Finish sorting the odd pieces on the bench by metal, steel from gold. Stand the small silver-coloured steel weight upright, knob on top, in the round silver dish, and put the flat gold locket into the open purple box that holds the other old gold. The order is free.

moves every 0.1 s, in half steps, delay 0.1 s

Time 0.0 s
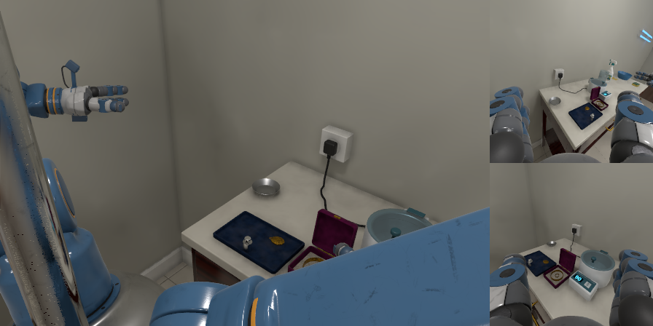C531 R557613369499507600600499501114t500428616i515570617m485570617e555537289 L428594469598507520521478405115t500572616i515429617m485429617e391530412

hold
Le492502497
Le479504489
Le472506484
Le470506484
Le470508484
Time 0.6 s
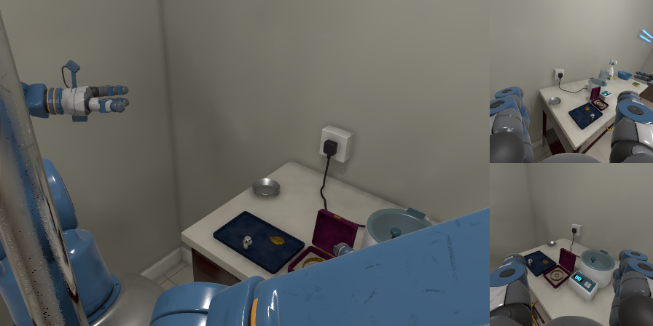C531 R557614369499507600600499501114t500428616i515570617m485570617e555537289 L428594469598507520521478405115t500572616i515429617m485429617e385531409

Le468510483
Le467512481
Le467512481
Le464516481
Le463518480
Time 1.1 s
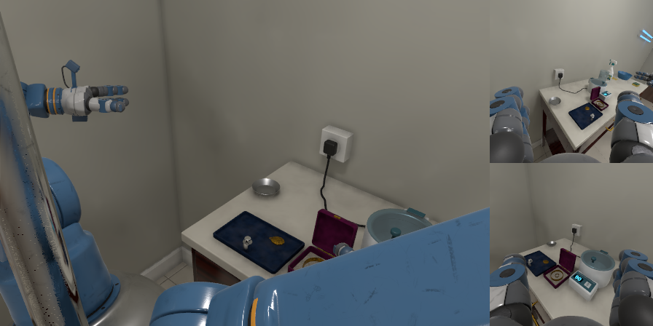C531 R557614369499507600600499501114t500428616i515570617m485570617e555537289 L428594469598507520521478405115t500572616i515429617m485429617e376535404

Le461522478
Le459526478
Le457530477
Le457534477
Le457540477
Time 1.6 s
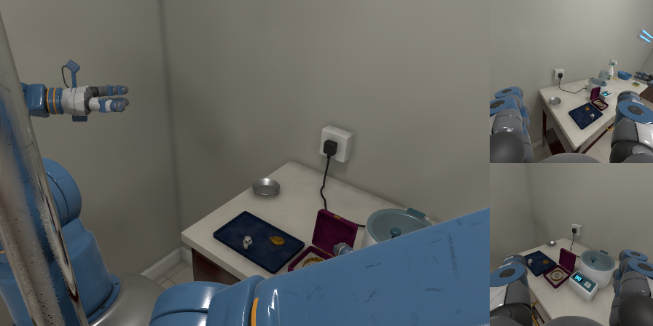C531 R557614369499507600600499501114t500428616i515570617m485570617e555537289 L428594469598507520521478405115t500572616i515429617m485429617e364542398

Le457544477
Le460548477
Le461552478
Le463558480
Le467558481
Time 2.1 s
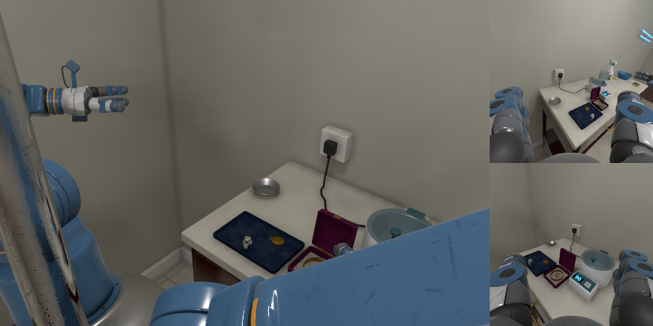C531 R557614369499507600600499501114t500428616i515570617m485570617e555537289 L428594469598507520521478405115t500572616i515429617m485429617e353557392

Le471558483
Le475558485
Le478560485
Le482562489
Le485562489
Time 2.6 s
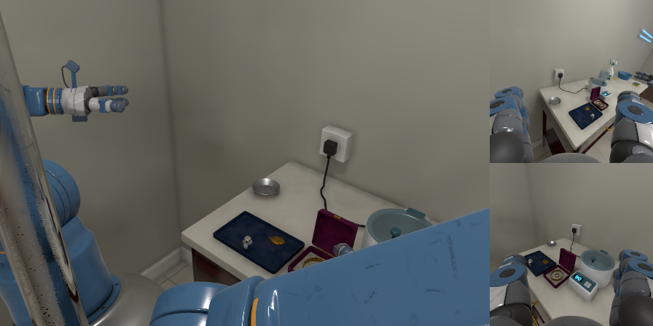C531 R557614369499507600600499501114t500428616i515570617m485570617e555537289 L428594469598507520521478405115t500572616i515429617m485429617e347573388

Le490560495
L503500500t500498500i500503500m500503500e493554495
L514506504493492501500t500492500i500509500m500509500e497524497
L529512506486484502500t500488500i500512500m500512500e499494496
L541516509480478505500t500489500i500511500m500511500e503478503
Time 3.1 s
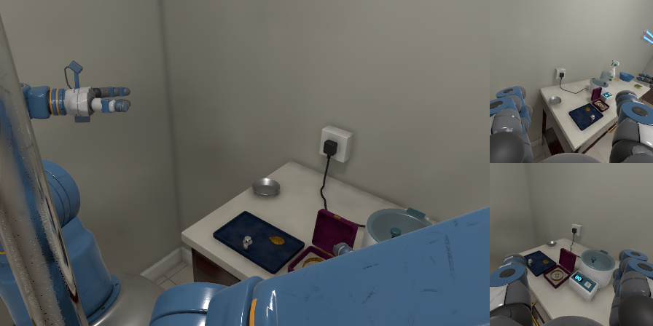C531 R557613369499507600600499501114t500428616i515570617m485570617e555537289 L432595470596509525527473407106t500565616i515437618m485437618e345583387

L546520509478474506500t500489499i500511499m500511499e505466506
L548524505478474506500t500489500i500511500m500511500e507462507
L547522504477474505500t500489500i500511500m500511500e511462515
L547520501476474506500t500488500i500512500m500512500e515456519
L545522499477472507500t500489500i500512500m500512500
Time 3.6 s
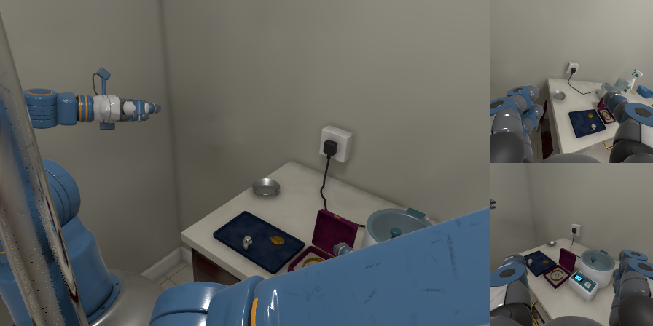C531 R557614369499507600600499501114t500428616i515570617m485570617e555537289 L445601472587522545550457425075t500550616i515452618m485452618e348573391

L547522498478472506500t500489500i500512500m500512500
L545522497478474506500t500488500i500512500m500512500
L546522494477474507500t500488500i500512500m500512500
L544520492476474506500t500487500i500513500m500513500
L544520489477474505500t500491500i500507500m500507500
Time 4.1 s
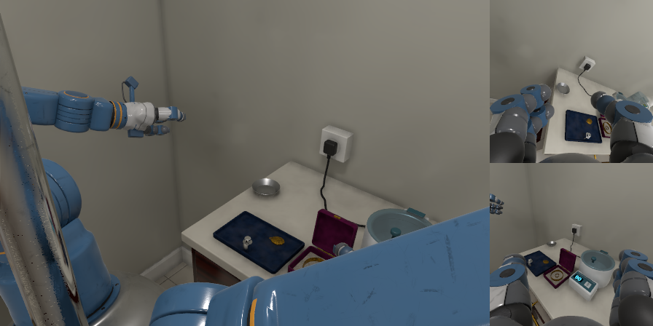C531 R557614369499507600600499501114t500428616i515570617m485570617e555537289 L459608470570540559570445454039t500532616i515470618m485470618e356560401

L544520489478474506500t500493498i500506498m500506498
L543522488477474507500t500497499i500503499m500503499
L543522485477472507500t500495499i500504499m500504499
L545520484478472506500t500489495i500509497m500509497
L543518485478474506500t500498501i500503501m500503501e568482554
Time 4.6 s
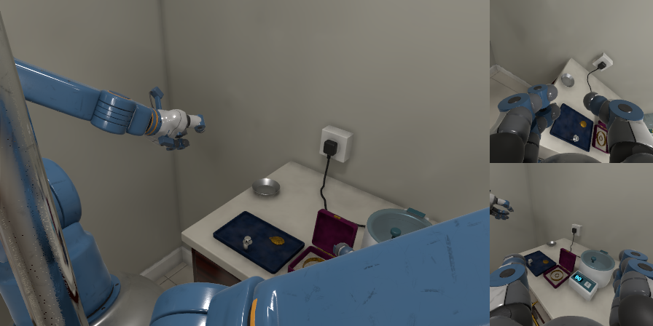C531 R557614369499507600600499501114t500428616i515570617m485570617e555537289 L470613467553555565580443483026t500524615i515475616m485475616e373551416

L542520484477474505500t500495498i500505499m500505499
L543522482476474506500t500504503i500498502m500498502
L544522480477474507500
L544520480478474506500t500503502i500498501m500498501
L544520480477474505500
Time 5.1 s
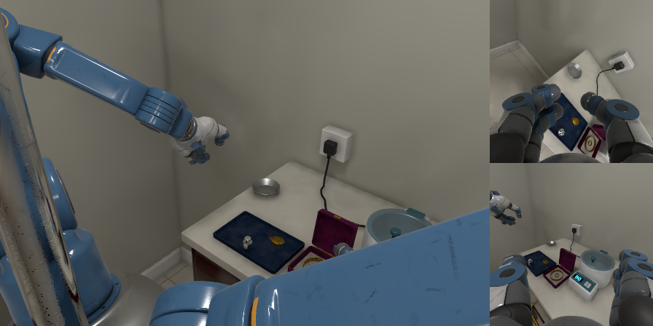C531 R557614369499507600600499501114t500428616i515570617m485570617e555537289 L483619462533571562583447516025t500524616i515477617m485477617e394550430

L542522478476474506500
L542522478477474507500
L542522478478474506500e569530532
L544524477477474505500
L542526478477474505500
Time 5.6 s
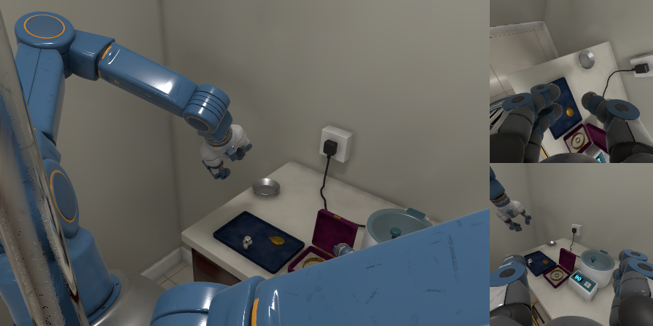C531 R557614369499507600600499501114t500428616i515570617m485570617e555537289 L495626455514585550578459548026t500525616i515476617m485476617e414556439

L544524477477474505500
L544526477478474506500
L544528477478474506500
L542530478477474505500
L542530478477474505500e561546507
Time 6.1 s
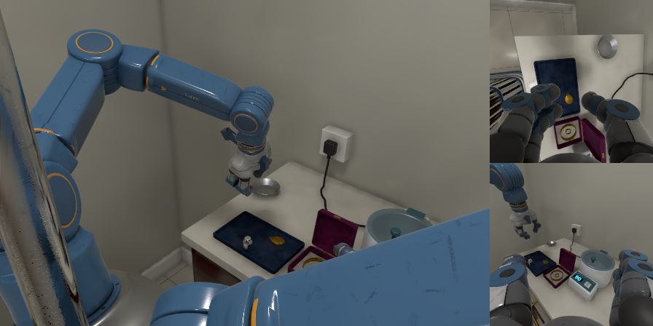C531 R557614369499507600600499501114t500428616i515570617m485570617e555537289 L507634449499595532564476573026t500525616i515476617m485476617e433565442

L544532480477474505500
L545536481477474505500
L545542481478476506500
L542550487483478505500
L536560492486484502500
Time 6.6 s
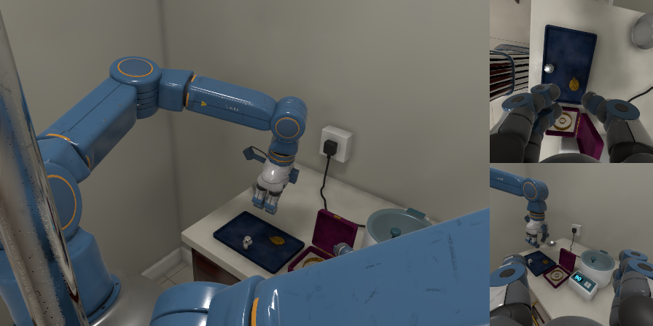C531 R557614369499507600600499501114t500428616i515570617m485570617e555537289 L520647444487599508543498590026t500525616i515476617m485476617e450578441

L526564498492492500500
L515564505
L510548508
L505532506
L504514502
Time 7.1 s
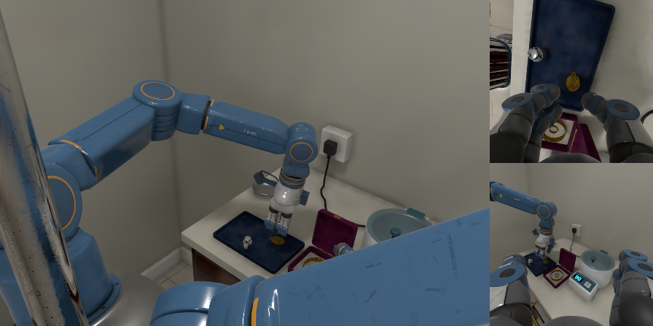C531 R557614369499507600600499501114t500428616i515570617m485570617e555537289 L524660445487599505541500591026t500525616i515476617m485476617e456587440

L500504500
hold
hold
hold
hold
L496510501496500493500e481514506
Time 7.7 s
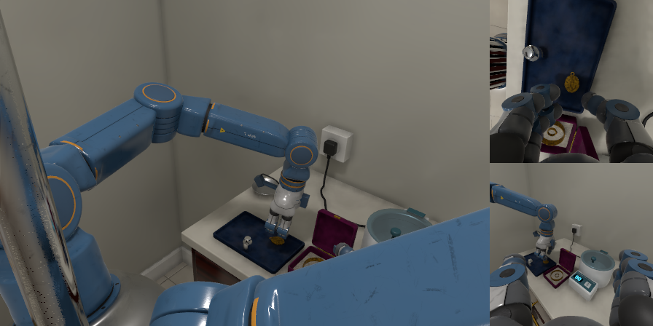C531 R557614369499507600600499501114t500428616i515570617m485570617e555537289 L524661445488599506541500591026t500525616i515476617m485476617e456587440

L491522502495500486500e465524512
L491530502494500484500
L494534503492500485500
L496532501495500491500
L497526500
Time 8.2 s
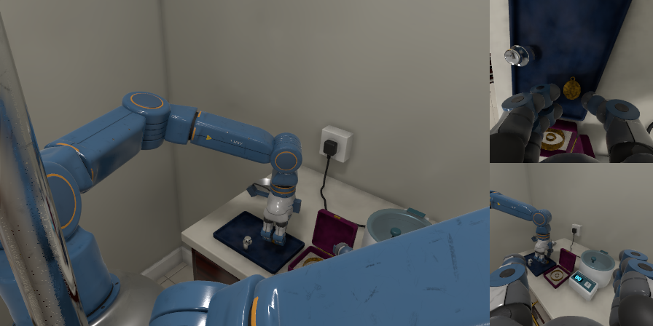C531 R557614369499507600600499501114t500428616i515570617m485570617e555537289 L522670446500600500541500591026t500525616i515476617m485476617e448594442

L499520499
L500514500
L500506500
hold
L500502500t500502500
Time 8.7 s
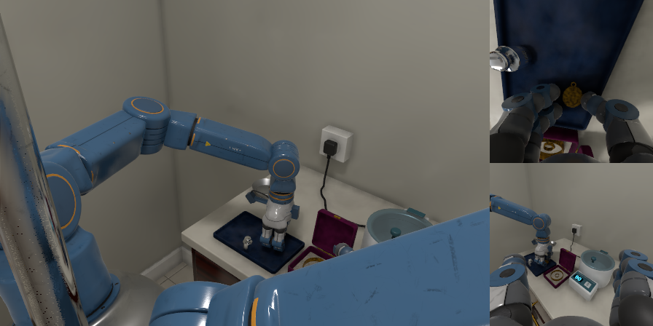C531 R557614369499507600600499501114t500428616i515570617m485570617e555537289 L522672446500600500541500591025t500524615i515476617m485476617e448596442

hold
Lt500498500i500503500m500503500
Lt500496501i500505500m500505500
Li500505500m500505500
Lt500496501i500506500m500506500
Lt500495500i500506500m500506500
Lt500494500i500506500m500506500
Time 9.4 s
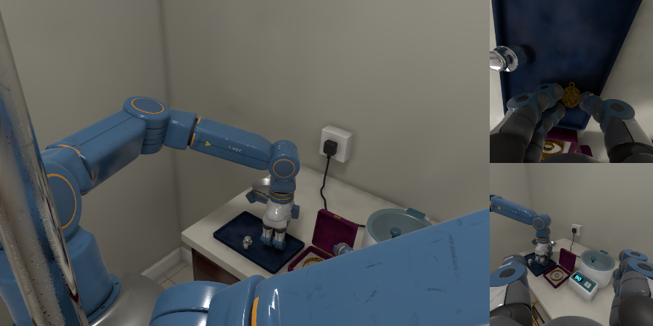C531 R557614369499507600600499501114t500428616i515570617m485570617e555537289 L522672446500600500541500591015t500520617i515482618m485482618e448595442

Lt500494500i500507502m500507502
L499502499t500498499i500504500m500505501
L499502499t500496497i500503497m500503497
Lt500493496i500506496m500506496
Lt500493497i500506497m500506497
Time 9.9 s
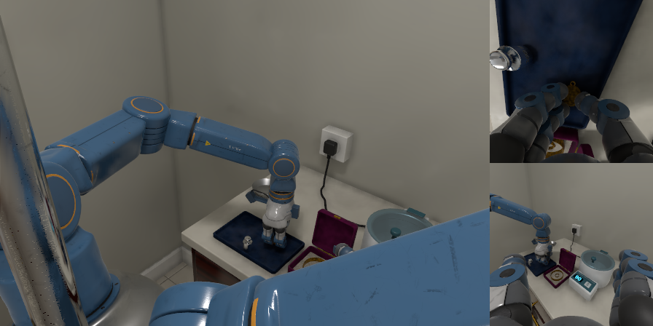C531 R557614369499507600600499501114t500428616i515570617m485570617e555537289 L522672446500600500541500591006t500515615i516486618m484487618e448595442

Lt500493497
Lt500493497i499507497m501507497
Lt500492496i499507497
Li499508496m501507496
L500502500
L500496500503510500500
L499486499507522502500
L499478499508528503500
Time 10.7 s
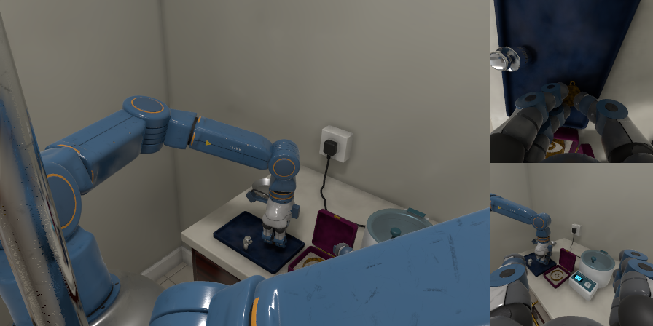C531 R557614369499507600600499501114t500428616i515570617m485570617e555537289 L522671446500600502546499589004t500515616i516487619m484488619e448594442

L500476500510530505500
L500476500510532505500
L500476500510534505500
L500478497508534503500
L503478494508532503500
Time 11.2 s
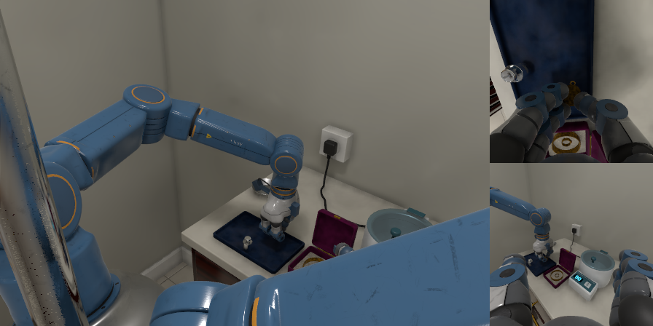C531 R557614369499507600600499501114t500428616i515570617m485570617e555537289 L522665446498599511571494570004t500515616i516488619m484488618e449587442

L505480490511532503500e504490499
L508482488511532503500e506486497
L511486485508532503500e510486496
L514486482510532505500
L514488479510532505500
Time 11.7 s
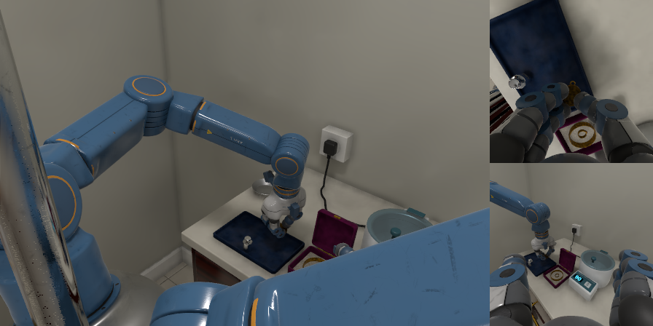C531 R557614369499507600600499501114t500428616i515570617m485570617e555537289 L525660442500598522591491541004t500515616i516488619m484488618e452583441

L515492475510532505500
L518494473508532503500
L520494471508532503500
L523496469511532503500
L523498466511534503500
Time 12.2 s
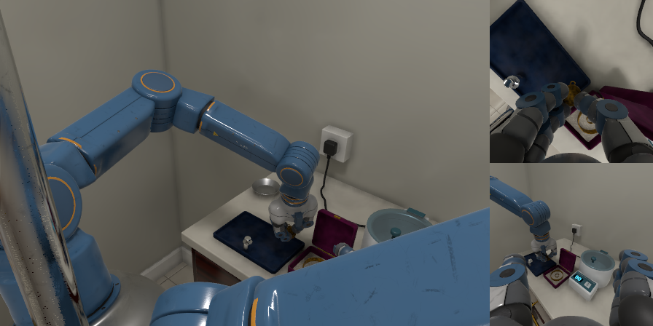C531 R557614369499507600600499501114t500428616i515570617m485570617e555537289 L529658435504595530599492513004t500515616i516488619m484488618e458580439

L523500463508534503500e523500490
L526500463508532503500e523506490
L526500463508532503500e526500487
L526500463510532505500e529496484
L524502464511532503500
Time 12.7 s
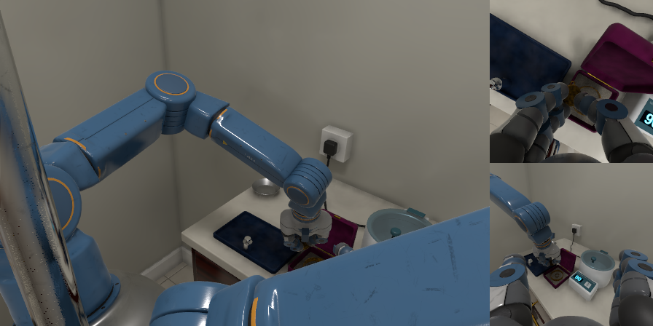C531 R557614369499507600600499501114t500428616i515570617m485570617e555537289 L536658425511593536598496480004t500515616i516488619m484488618e465580435

L521504467510530502500
L514506477504520502500
L508508488501510501500
L503506494503504500500
L501502499
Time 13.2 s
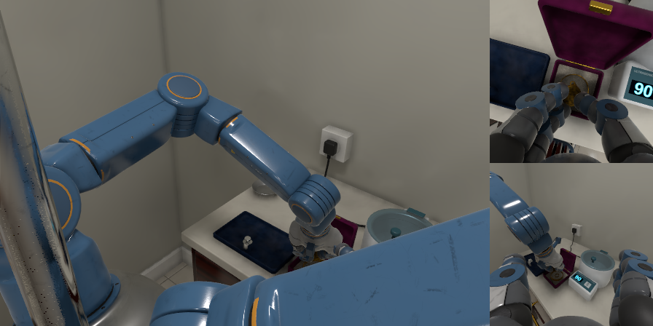C531 R557614369499507600600499501114t500428616i515570617m485570617e555537289 L541660419517591539592500461004t500515616i516488619m484488618e470580432

L500500500500500500500
hold
L500500500
L503512503
L505524509
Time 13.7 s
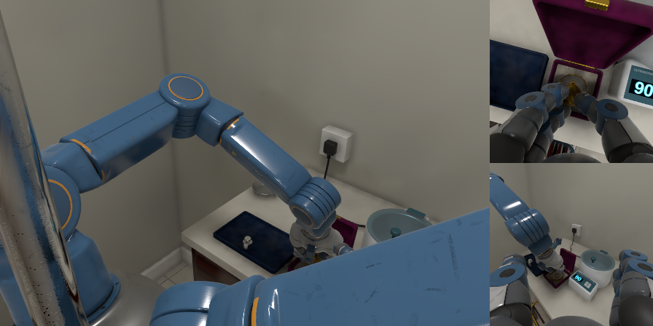C531 R557614369499507600600499501114t500428616i515570617m485570617e555537289 L541662419516591539592500461004t500515616i516488619m484488618e470581432

L504528507
L501528504
L500524500
L499516499
L500508500
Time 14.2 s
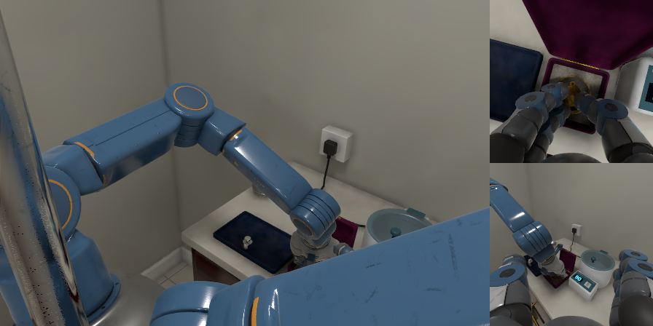C531 R557614369499507600600499501114t500428616i515570617m485570617e555537289 L542668420516591539592500461004t500515616i516488619m484488618e471585432

L500502500
hold
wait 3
L500496500t500497497i499502498m501502498
L500494500t500506499i499493499m501491501
L499492499t500512499i499487499m501491498
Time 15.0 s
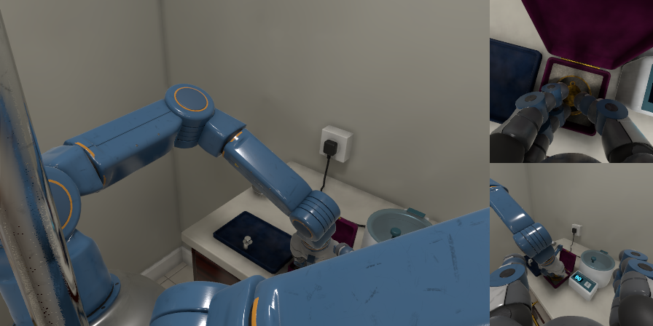C531 R557614369499507600600499501114t500428616i515570617m485570617e555537289 L542668420517591539592500461005t500515616i516487618m484488618e471585432

L496482498500502500500t500513500i499486500m501486499
L490470498501504501500i500489500e485482508
L473456500504508502500t500505500i500494500m500492500e472468514
L454448506506512500500e456456520
L437460517507516502500i500499500e444456524
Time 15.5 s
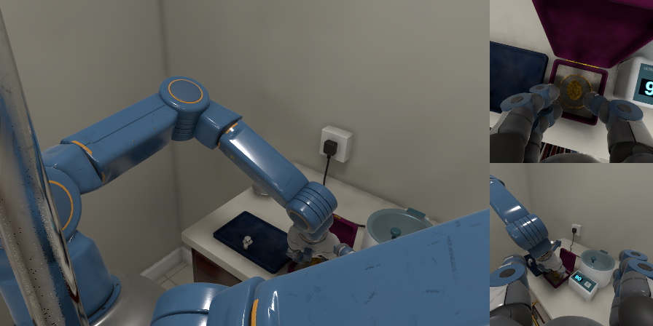C531 R557614369499507600600499501114t500428616i515570617m485570617e555537289 L538660420518590540590501457030t500527615i515474617m485475617e465578435

L421480526506518503500e428462528
L415492531506518503500e419468527
L413498532508516503500e422472522
L416500533508516503500e421472517
L421502531506516503500e424478512
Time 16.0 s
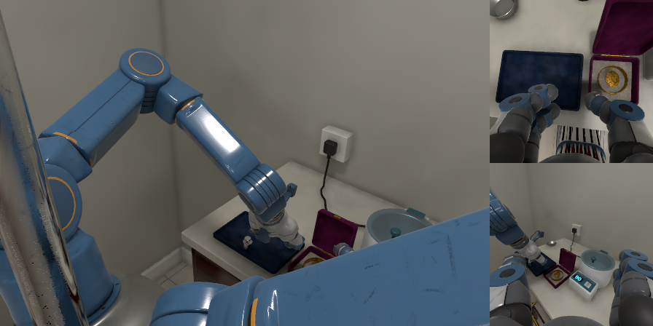C531 R557614369499507600600499501114t500428616i515570617m485570617e555537289 L515656428523587543582506443031t500528615i515474617m485474617e444569441

L429504529506514503500
L444504524504510502500
L465510518503506500500
L484512512501504501500
L494508505
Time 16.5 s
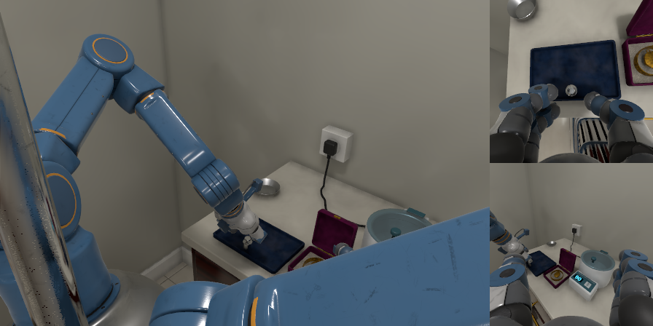C531 R557614369499507600600499501114t500428616i515570617m485570617e555537289 L500657435526586544575510435032t500528615i515474617m485474617e431566443

L500502503500500500500
hold
hold
L504510504
L508522509
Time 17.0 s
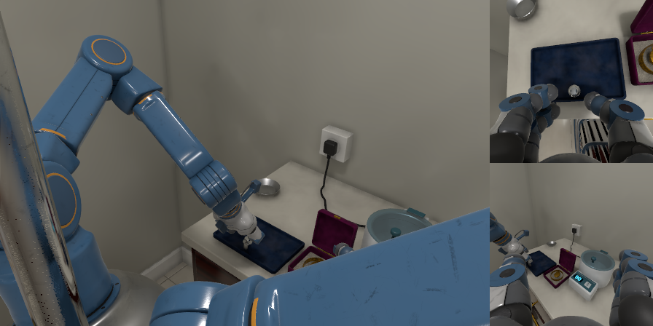C531 R557614369499507600600499501114t500428616i515570617m485570617e555537289 L500659436526586543575510434032t500528615i515474617m485474617e432567443

L511530512
L512536513
L509534510e508536506
L505528506
L503520503
